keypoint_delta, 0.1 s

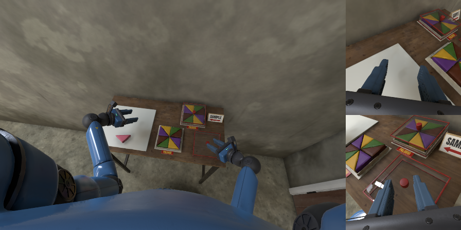R 212 774 301, -49 58 65, 80 0 60, 38. L -229 737 457, 65 57 49, 60 0 -80, 56. Base. Camera 855, 0 85 53, 100 0 0

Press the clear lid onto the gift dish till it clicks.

R492508511 L500500500 B500500500
